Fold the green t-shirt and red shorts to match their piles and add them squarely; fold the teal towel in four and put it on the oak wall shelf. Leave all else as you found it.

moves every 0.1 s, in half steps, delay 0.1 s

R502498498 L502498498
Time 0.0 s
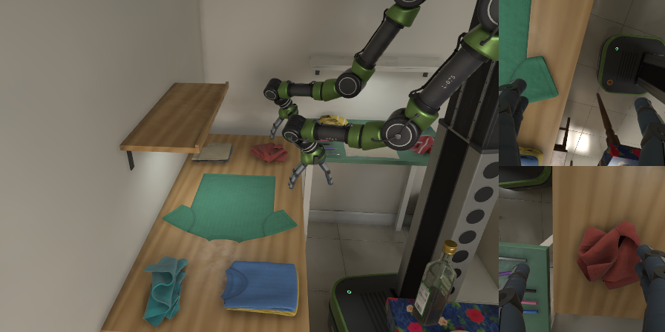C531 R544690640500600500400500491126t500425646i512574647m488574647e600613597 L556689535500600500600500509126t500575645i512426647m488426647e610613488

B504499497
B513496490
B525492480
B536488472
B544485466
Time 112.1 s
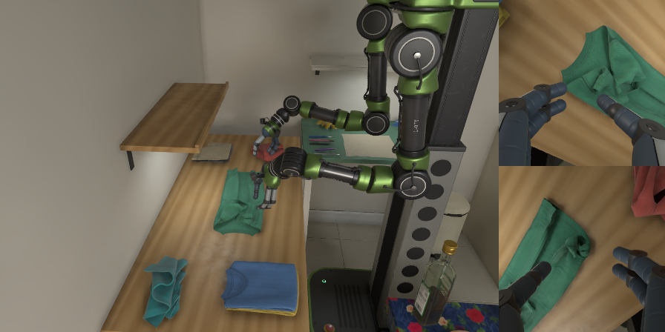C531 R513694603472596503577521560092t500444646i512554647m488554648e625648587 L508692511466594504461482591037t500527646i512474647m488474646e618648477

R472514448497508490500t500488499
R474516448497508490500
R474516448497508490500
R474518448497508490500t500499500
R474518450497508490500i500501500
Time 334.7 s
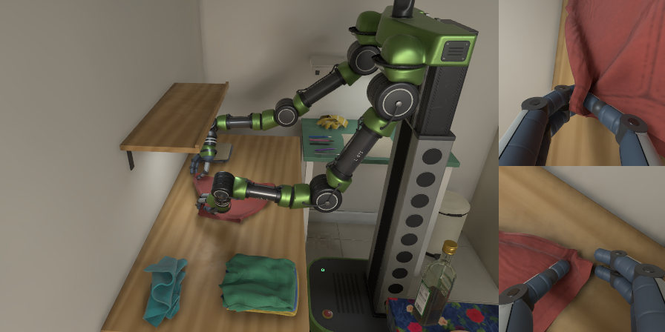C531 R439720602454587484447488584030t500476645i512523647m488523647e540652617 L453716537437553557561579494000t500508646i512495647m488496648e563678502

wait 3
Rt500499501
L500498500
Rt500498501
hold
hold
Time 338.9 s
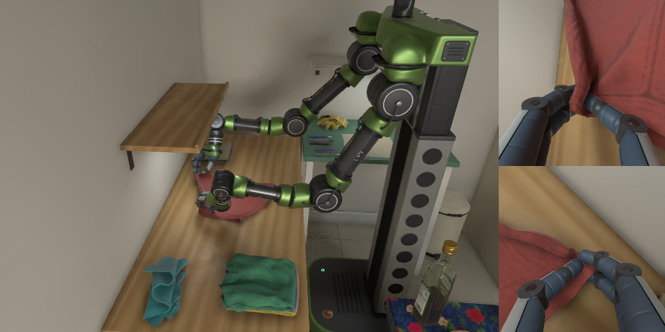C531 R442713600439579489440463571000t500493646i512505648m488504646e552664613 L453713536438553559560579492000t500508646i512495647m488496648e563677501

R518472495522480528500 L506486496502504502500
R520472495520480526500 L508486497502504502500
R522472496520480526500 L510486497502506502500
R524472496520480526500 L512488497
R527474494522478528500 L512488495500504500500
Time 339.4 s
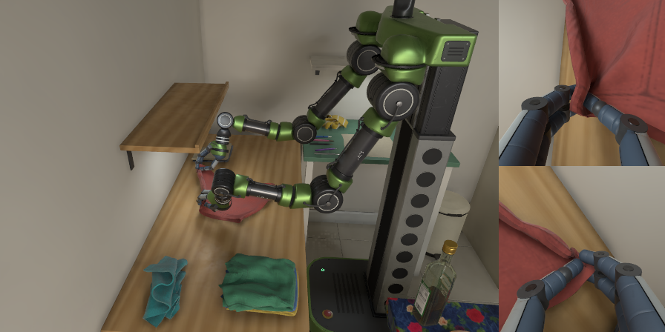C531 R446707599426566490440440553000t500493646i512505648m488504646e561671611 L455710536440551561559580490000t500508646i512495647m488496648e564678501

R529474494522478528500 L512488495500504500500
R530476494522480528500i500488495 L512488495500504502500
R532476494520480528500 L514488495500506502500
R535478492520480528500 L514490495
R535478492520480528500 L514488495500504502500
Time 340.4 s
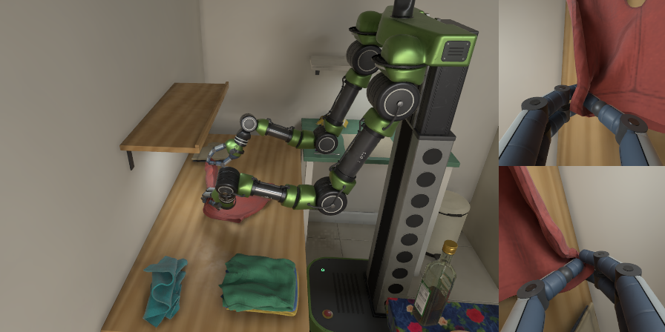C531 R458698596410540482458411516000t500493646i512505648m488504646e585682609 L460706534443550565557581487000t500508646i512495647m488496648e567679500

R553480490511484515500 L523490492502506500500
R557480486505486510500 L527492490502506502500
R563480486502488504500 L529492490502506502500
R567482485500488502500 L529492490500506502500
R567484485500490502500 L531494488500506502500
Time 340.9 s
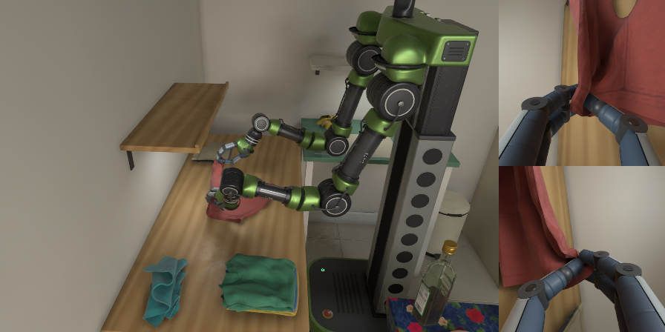C531 R471694592410534474463407507000t500493646i512505648m488504646e596685609 L465705532445549568555582485000t500508646i512495647m488496648e570680499

R569488485500490500500 L529496488500506502500
R567492483498490500500 L529496488500506502500
R567494483498490500500 L529496490500506502500
R567498483498488500500 L531498490500506502500
R567500485500488502500 L531500488502506502500
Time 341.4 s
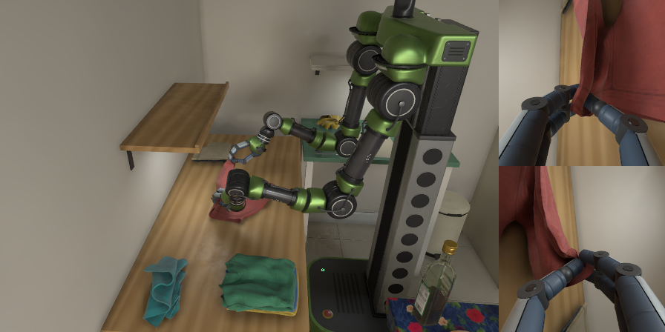C531 R485693589412534467462408505000t500493646i512505648m488504646e608686609 L471704529447549570554583483000t500508646i512495647m488496648e575682498

R569502485500490500500 L531502488502506502500
R569504485498492500500 L529504488502506502500
R567506485498494498500 L529504490500508502500
R567510485498496496500 L529504490500508502500
R565514483 L529506490
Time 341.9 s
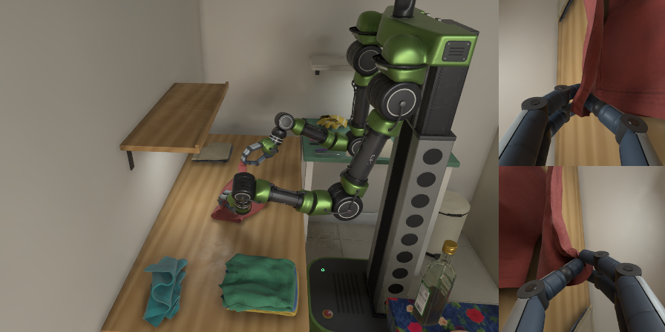C531 R499694585414535462461408504000t500493646i512505648m488504646e621686610 L477705527450548573552583481000t500508646i512495647m488496648e579683497

R565518483498498494500 L529508488500506502500
R565520485498498494500 L529510488500506502500
R563524486499498492500 L529512490500508502500
R561528484501498492500 L527514490502508502500
R559534486501500492500 L525514490502508502500
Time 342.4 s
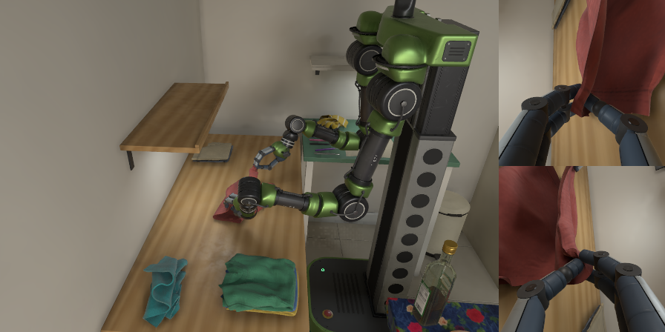C531 R512699582416539461457410504000t500493646i512505648m488504646e633684611 L483708525453547575549584479000t500508646i512495647m488496648e584684497

R553534488501500492500 L523514492502506502500
R543530489 L519514493500506502500
R531522492498500496500 L512510495
hold
hold
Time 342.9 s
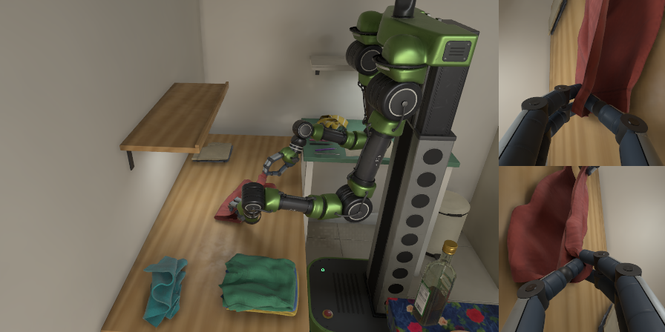C531 R519704580418541461453412504000t500493646i512505648m488504646e640682613 L485710524455546577548585477000t500508646i512495647m488496648e586685497

hold
L502498500
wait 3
R506504500500500498500 L504502500
R510508501 L504504498
R514516499500500496500 L506508498
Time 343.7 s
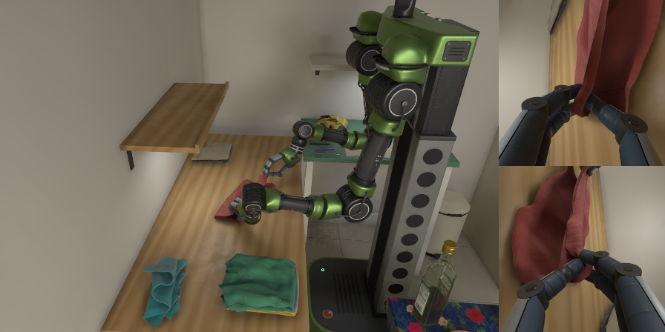C531 R519705580418542461452412505000t500493646i512505648m488504646e641682613 L486711523455546577548585477000t500508646i512495647m488496648e586685497

R516518499500500494500 L506510498
R516522499501500492500 L506512498
R516522501499500492500 L506512498
R516524501498500494500 L506510498
R516524501498500494500 L508510499
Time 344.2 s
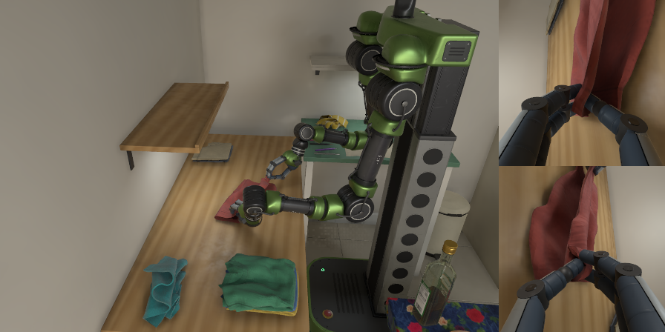C531 R522710580420546461449414505000t500493646i512505648m488504646e642681613 L487713523455546577548585477000t500508646i512495647m488496648e588685497

R516524501500500494500 L508510497
R514524501501500492500 L506510496
R514524501501500492500 L504510496
R512524501 L504508498
R510522501498500494500 L504508498
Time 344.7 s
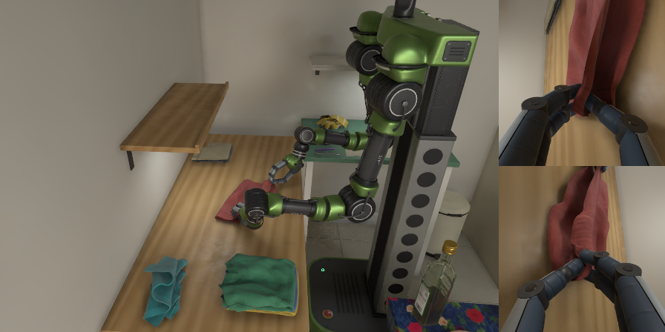C531 R525715580422549461444417505000t500493646i512505648m488504646e643681613 L488715523455546577548585477000t500508646i512495647m488496648e589685497

R508516501
R506508500t500515493i500486494m500490496 L504502498
Rt500513494i500487494m500492496
Rt500514494m500491496 L502500500
Rt500513494m500492496
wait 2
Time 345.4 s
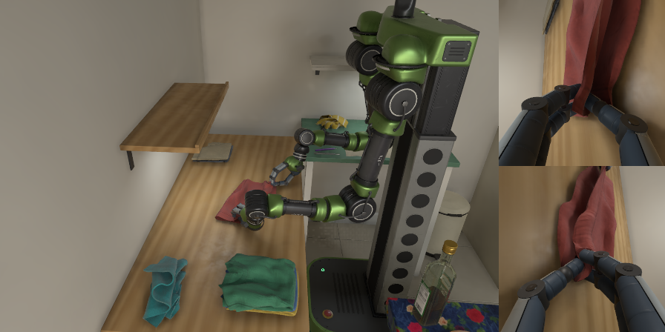C531 R525717580423551460443418506000t500494646i512506648m488504647e643681613 L488716523455546577548585477000t500508646i512495647m488496648e589685497

Rt500510495i500490495m500494497 L502496500t500477486i500518490m500520489
R502498500t500500498i500500498m500503499 Lt500490493i500506495m500507494
R502496500t500489500i500510499m500513500 L502494500t500505498i500492498m500492498
R502494500t500485500i500514499m500513500 Lt500511500i500487500m500486499
R502494500t500486501i500515500m500514501 L502494498t500513501i500486501m500485500
R502494500t500493500i500508500m500508500 L502494500t500509501i500491501
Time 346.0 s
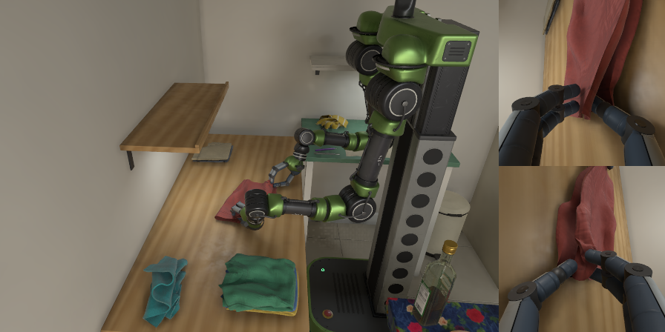C531 R525717580423551461443418506018t500481645i512517646m488516646e643681613 L488716523455546577548585477015t500517645i512485646m488485646e589685497

R502494500t500497500m500504500 L502494500t500503500i500497500m500496500
R502494500 L502494500
R502494500 L502494500t500499500i500501500m500501500
L502494500
R502496500
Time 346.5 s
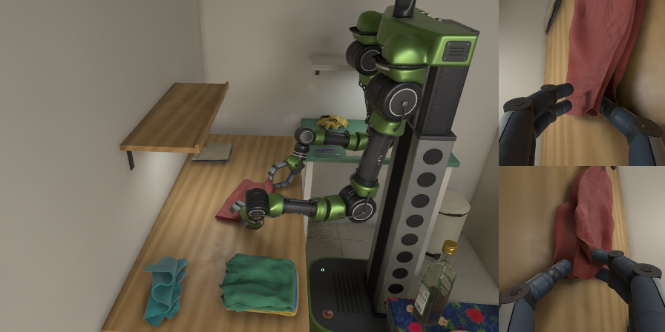C531 R525716580423551461443418506024t500478645i512520647m488520646e643681613 L488715523455546577548585477021t500520645i512482646m488481646e589685497

hold
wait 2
R508500505 L504498494
R516498507 L509498487
R525498512 L516498477
R529496514 L518496473
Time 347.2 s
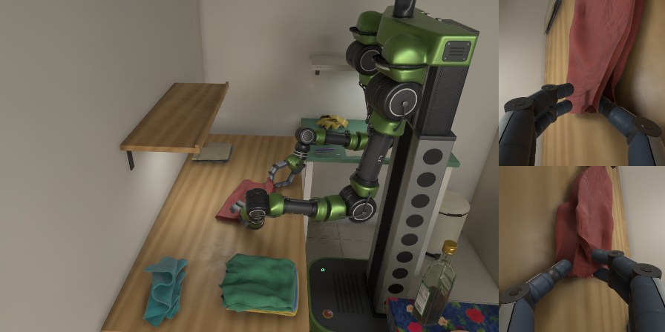C531 R527715581423551460443418506024t500478645i512520647m488520646e645680613 L489715521455546577548585477021t500519645i512482646m488481646e590685497

R531496516 L520496471
R529494516 L518494473
R527494514 L516494477500502500500
R523492512 L514492479
R521488510 L513486481
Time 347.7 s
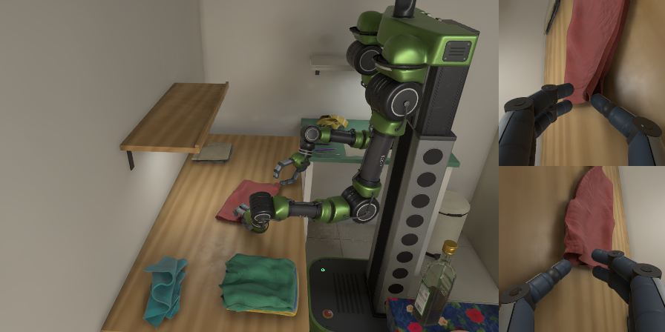C531 R533714584423551461443418506024t500478645i512520647m488520646e651678612 L492713515456546577548585477021t500519645i512482646m488481646e591685497

R519482509 L513480483
R519476509 L511474485
R515470509 L509470487
R512470505 L507472490
R508476503 L505476492
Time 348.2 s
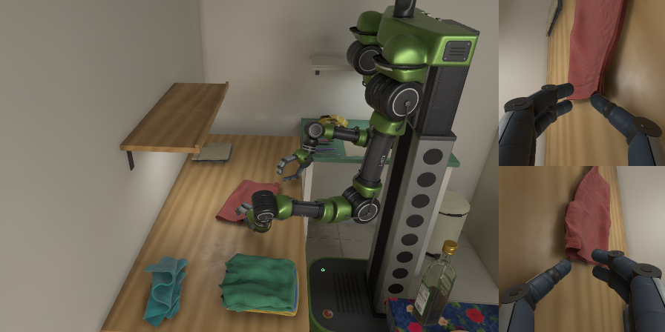C531 R536710585423551461443418506024t500478645i512520647m488520646e655676611 L494709512456546577548585477021t500519645i512482646m488481646e592685496

R506486502 L504484496
hold
hold
R502498500
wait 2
R502496500 L502494500
R502484500e498484500 L502482500e500484500
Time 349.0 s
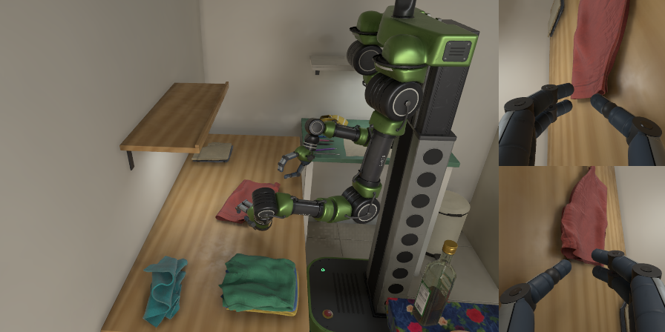C531 R537708585423551461443418506024t500478645i512520647m488520646e655676610 L494707512456546577548585477021t500519645i512482646m488481646e591685496

R502466500e498466500 L502464500e500466500
R502446500e498452500 L500446500e500450500
R502434500e498448500 L502434500e498446500
R502436500e498448500 L502436500e498446500
R500440500e498448500 L502440500e500446500
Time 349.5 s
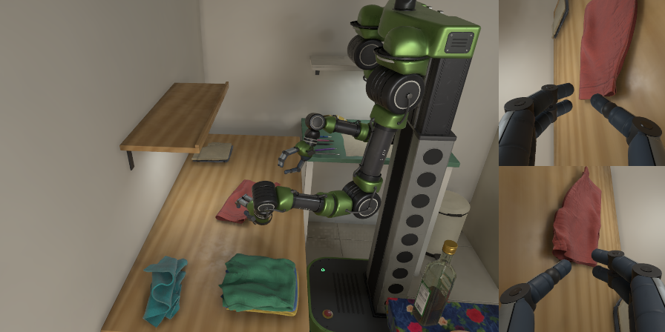C531 R537699585423551461443418506024t500478645i512520647m488520646e655668610 L494698512456546577548585477021t500519645i512482646m488482646e591677496

R502446500e498446500 L502446500e500446500
R502448500e500446500 L502448500e502446500
R502458500e502446500 L502458500e504446500
R502474500e502462500 Le504462500
hold
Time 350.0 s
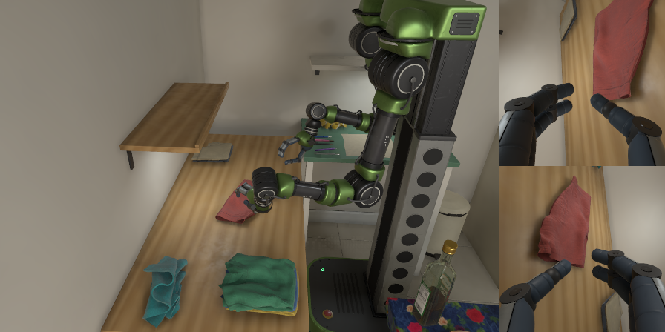C531 R537689585423551461443418506024t500478645i512520647m488520646e655657610 L494688512456546577548585477021t500519645i512482646m488482646e591666496

hold
hold
R496498502500502500500t500496500i500505500m500505500 L498500502502492496500t500505500i500495500m500495500
R492500503498504500500t500492500i500508500m500508500 L496502502503486492500t500506500i500494500
R485500509496508498500t500493500 L494506502505476488500
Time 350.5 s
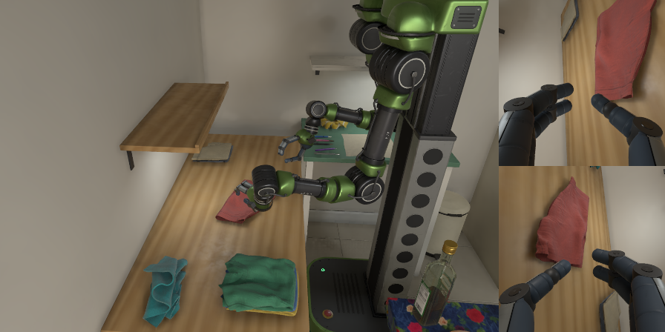C531 R536688586423551461443418507034t500473646i512525647m488525646e654657610 L494688512453546575551584480029t500524645i512478646m488478646e592666496

R481500513494510498500 L492508501507472484500
R477500516494510498500 L492510503507468482500
R475502518494510498500 L492510503507466480500
R474502520496512498500 L492512505507466480500
R474502524494512498500 L492512505507466480500
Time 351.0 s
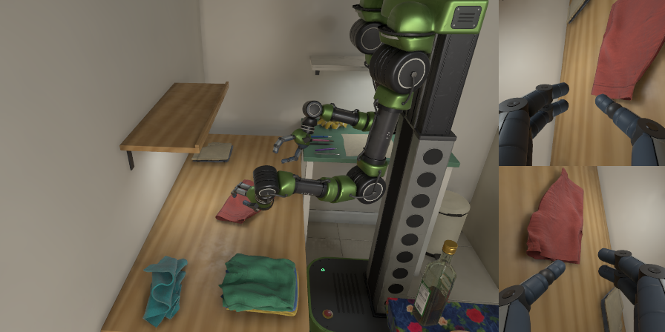C531 R531689589421551465442420514040t500471646i512528647m488528646e650658608 L492690512444549567563578495032t500525645i512476646m488477646e593666497

R474502526494512498500 L492512505507466480500
R474504528494512498500 L492510503507466480500
R474504532494512498500 L492510503507466480500
R473504534494512498500 L492510503509466481500
R471502534494512498500 L492510505509466481500
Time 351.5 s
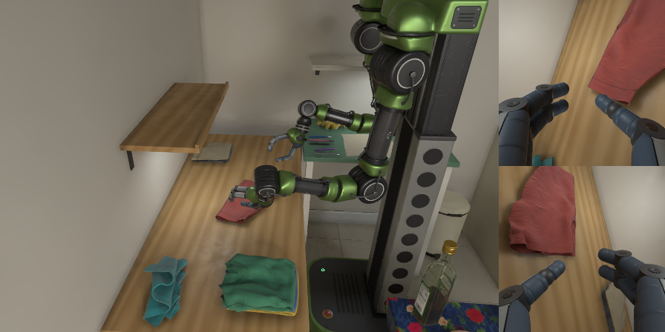C531 R525690596419551470442422523040t500471646i512528647m488528646e645661605 L489693513436555554572566518032t500525645i512476646m488477646e595666498

R471504536496512498500 L494510506509466481500
R473504538496512496500 L494512506507466480500
R473504540494512498500 L494512506507466482500
R473504540494512498500 L494512506507466482500
R471504540494512498500 L494512506507466480500
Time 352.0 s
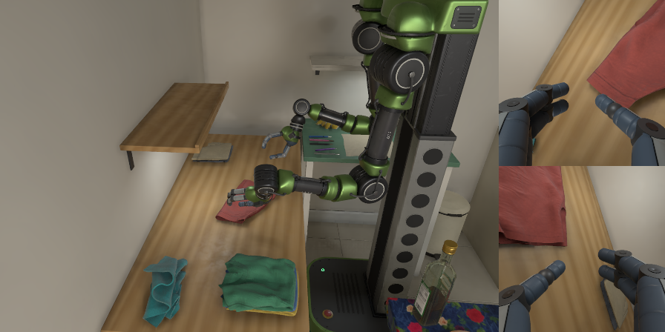C531 R519691603418551474443424530040t500471646i512528647m488528646e638663604 L487695514433561542574556538032t500525645i512476646m488477646e596666498

R471504542494512498500 L494510506507466480500
R469504544494512496500 L494510506507466480500
R469506544492514495500 L494510506507468480500
R469504546491514491500 L493512508508468478500
R466506550487516489500 L493512510510470477500
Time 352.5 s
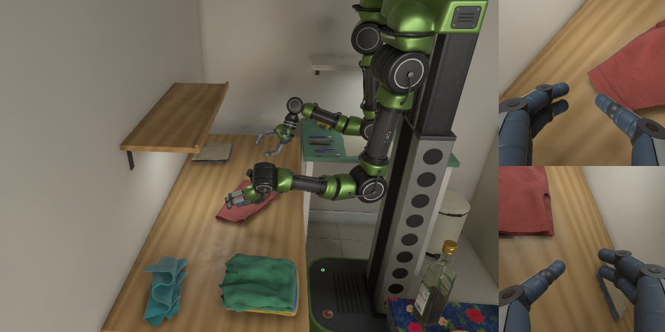C531 R512692612418553479443427539040t500471646i512528647m488528646e629665604 L485698514434569529570543557032t500525645i512476646m488477646e595666499

R462504555485518487500 L493510512510470475500
R460506559483520487500 L493510514510472475500
R459506565483520487500 L495512516508472474500
R461506567483520487500 L495512516508472474500
R465506572483518487500 L495510516508470474500
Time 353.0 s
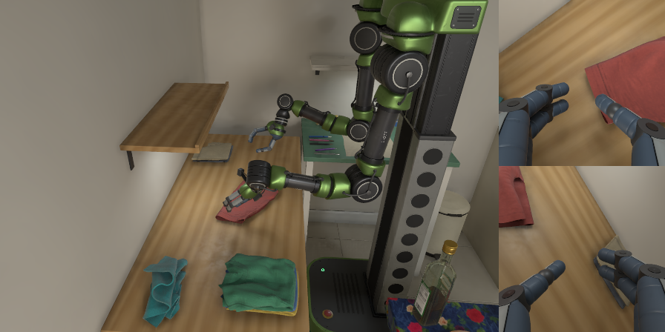C531 R503694626421559483443439556040t500471646i512528647m488528646e616666608 L484701517443580520561525575032t500525645i512476646m488477646e591665499

R467506574483518487500 L495510516508470473500
R471506574483518485500 L497512516508472474500
R477508575483520485500 L495512514508474474500
R483508575481522485500 L495512512506474474500
R488508577479526484500 L495512510502476474500
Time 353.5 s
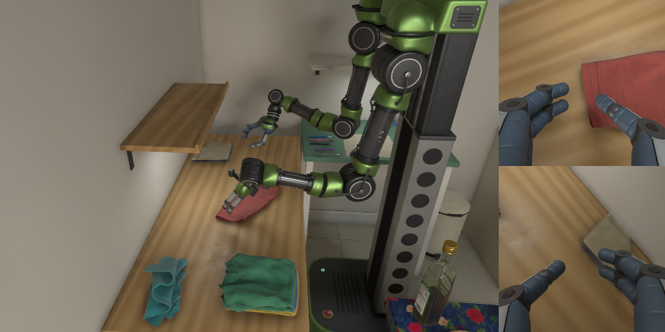C531 R498696641425565486446454571040t500471646i512528647m488528646e603666615 L483704520456589514548511587032t500525645i512476646m488477646e585665499

R492508580479528484500 L495510508498478476500
R494508580479528482500 L495510508496482476500
R496508582479528482500 L495510508496482476500
R498508586477528482500 L495512508496482474500
R500508586477528482500 L496512506496482476500
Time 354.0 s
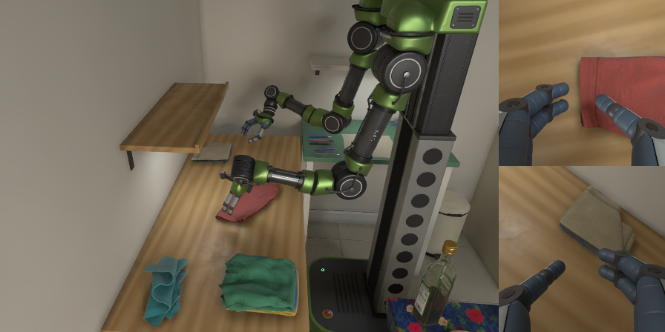C531 R497698657430571489456470585040t500471646i512528647m488528646e595663624 L482707522469595507538506592032t500525645i512476646m488477646e578663500

R503508574481524485500 L498510504497486480500
R502506556487518489500 L498506502499488486500
R504502532
L502500500500496496500
hold
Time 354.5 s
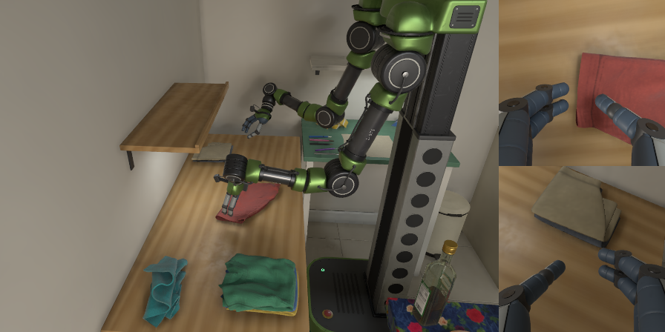C531 R497699668435575490465482592040t500471646i512528647m488528646e590661631 L481709522479598503531504595032t500525645i512476646m488477646e574662500

R502498498
hold
hold
L500498498
hold
L500498496
R502498496
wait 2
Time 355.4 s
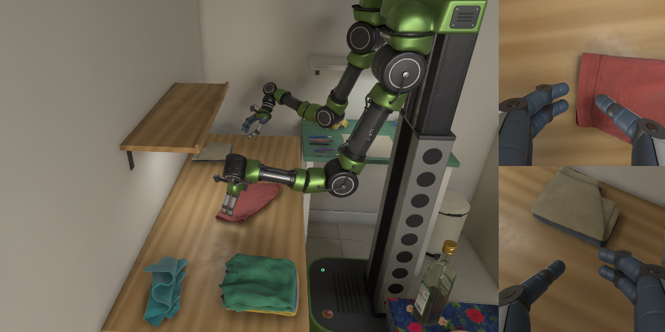C531 R497699668435575490465481592040t500471646i512528647m488528646e590661630 L481708522479598503531503595032t500525645i512476646m488477646e574662500

hold
L500504502500500498500t500502500i500498500m500497500
L500510504
L500518506502502496500
L502524506502502494500
L502526506
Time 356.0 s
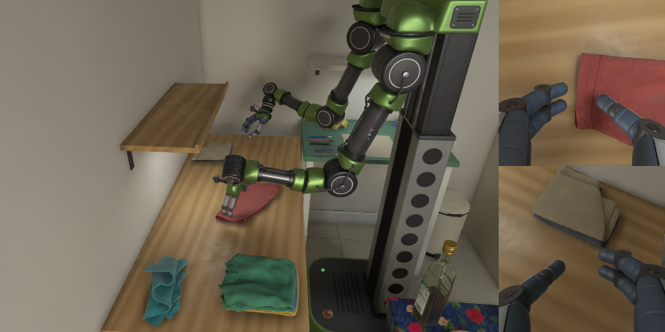C531 R497699668435575490465481592040t500471646i512528647m488528646e590661630 L481710523481598504532502595036t500527645i512474646m488474646e572661501

L502528506502500494500
L502528504
L502526502
L502522500
L502516500
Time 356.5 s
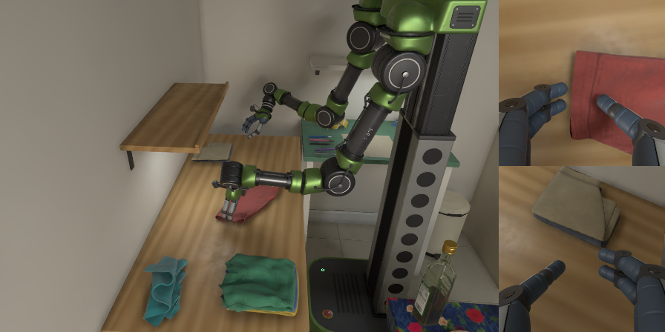C531 R497699668435575490465481592040t500471646i512528647m488528646e590661630 L481716524484599505532500595036t500527645i512474646m488474646e571661501

L502510500
hold
hold
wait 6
L504500498
L504502500
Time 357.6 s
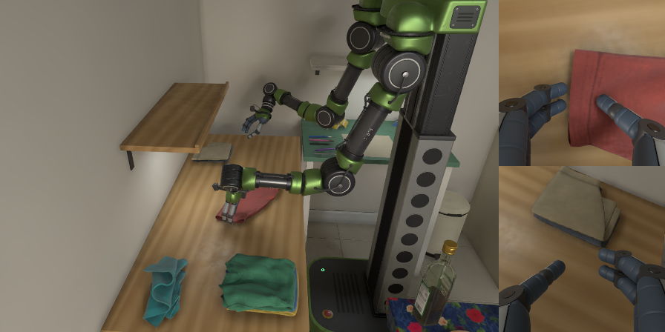C531 R497699668435575490465481592040t500471646i512528647m488528646e590661630 L481718524484599505532500595036t500527645i512474646m488474646e571661501

L502504500
L502504500
L500504498
L502504498
L502502498
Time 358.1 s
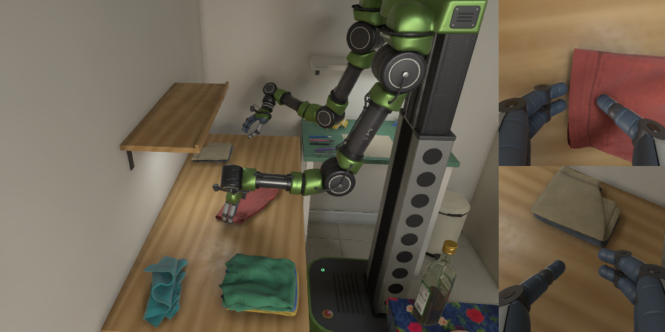C531 R497699668435575490465481592040t500471646i512528647m488528646e590661630 L481719524484599505532500595036t500527645i512474646m488474646e571661501

hold
L502500498
L502502498
hold
hold
L502502500
Lt500500501
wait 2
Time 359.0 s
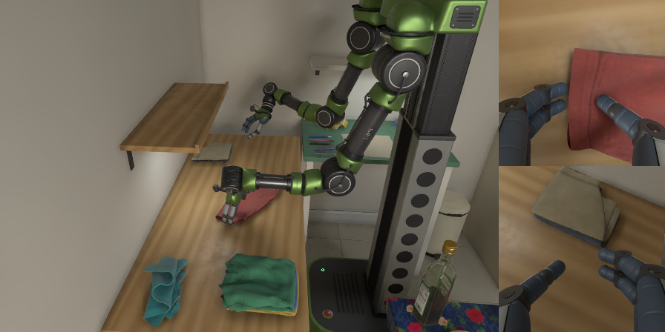C531 R497699668435575490465481592040t500471646i512528647m488528646e590661630 L481720525484599505532500595035t500526646i512474646m488474646e571661501

hold
Lt500496500i500504500m500504500
Lt500494500i500505500
L502502500m500504500
L502502502t500494500i500505500m500504500
L504502504t500494500i500505500m500504500
Lt500494500i500505500m500504500
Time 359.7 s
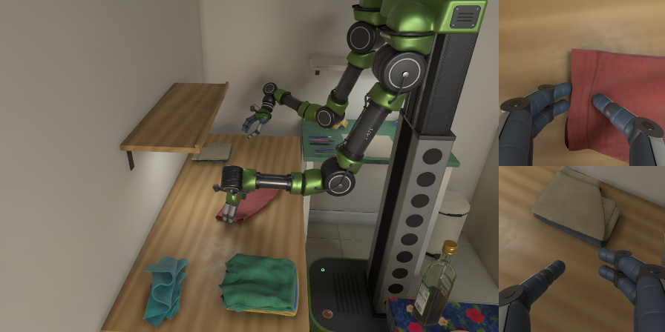C531 R497699668435575490465481592040t500471646i512528647m488528646e590661630 L482720525484599505532500595025t500521646i512480647m488478646e571661501

L504502502t500494499i500505500m500505500
L504504502t500494499i500505500m500505500
L504502504t500494500i500505500m500505500
L504502504t500495500i500505500m500505500
L504502504t500495500i500506500m500505500
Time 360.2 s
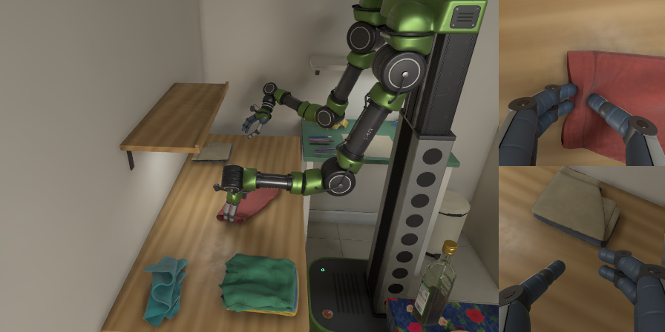C531 R497699668435575490465481592040t500471646i512528647m488528646e590661630 L482720526484599505532500595013t500515646i512486647m488484647e572661501

Lt500494500i500506500m500506500
L504504502t500494500i500506500m500506500
Lt500499499i500506499m500507499
Lt500500499i500507499m500508499
L502504500i500507499m500504498
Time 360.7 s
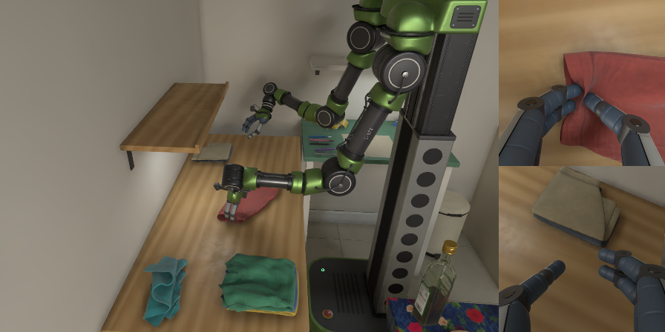C531 R497699668435575490465481592040t500471646i512528647m488528646e590661630 L482720527484599505532500595005t500512646i512492647m488487648e572661501

hold
Lt500494498i500504498m500507498
Lt500485494i500510495m500514495
Lt500478488i500517490m500520491
Lt500476487i500519489m500520490
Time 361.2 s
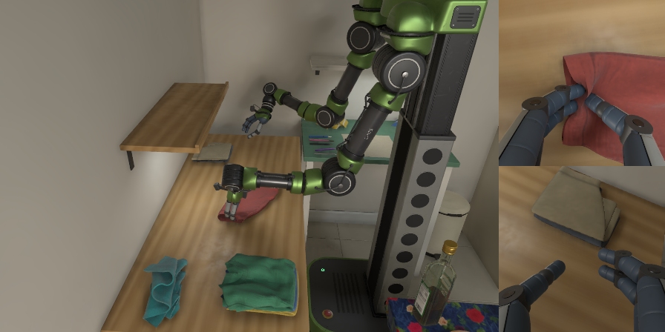C531 R497699668435575490465481592040t500471646i512528647m488528646e590661630 L482720527484599505532500595000t500511645i512495647m488491647e572661501

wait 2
L504496500i500519490
L504490500
L504484502
L504478502
L504472504500500502500
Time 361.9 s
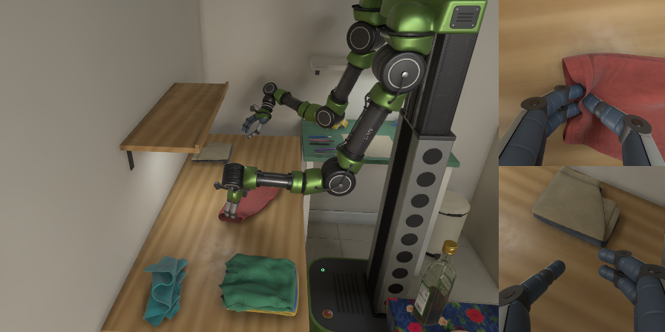C531 R497699668435575490465481592040t500471646i512528647m488528646e590661630 L482718527484599505532500595000t500509644i512495647m488494645e572661502

L504470504500500504500
L506470506497500508500
L506472506497500510500
L506472506495500512500
L505470508495500514500
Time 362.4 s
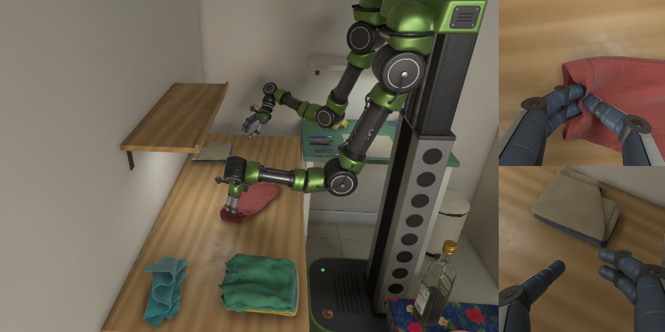C531 R497699668435575490465481592040t500471646i512528647m488528646e590661630 L483712529480598504532503595000t500509644i512495647m488494645e575662502

L507472509495500516500
L507474509495500514500
L506478506495498512500
L504482506497498510500
hold
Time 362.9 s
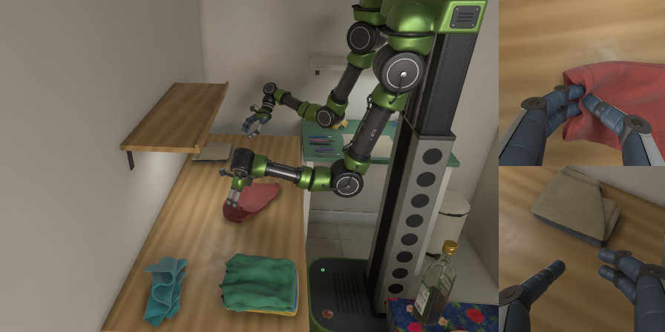C531 R497699668435575490465481592040t500471646i512528647m488528646e590661630 L484707530471596500531509595000t500509644i512495647m488494645e580663502

hold
hold
hold
L500504494502502494500
L499510490505502488500
L495516486509502481500
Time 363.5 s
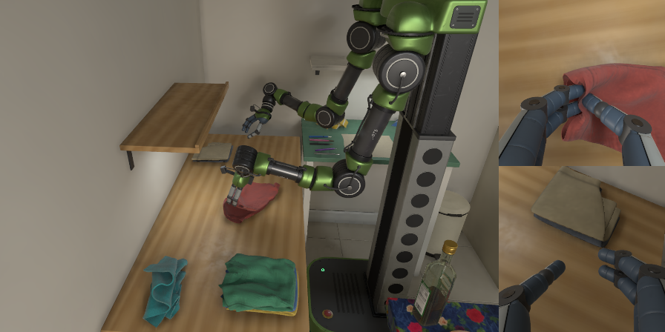C531 R497699668435575490465481592040t500471646i512528647m488528646e590661630 L484707530471596501531509595000t500509644i512495647m488494645e579663502

L491520483512502475500
L493524483514502471500
L493526483514502471500
L495528486516502473500
L497528488514502475500
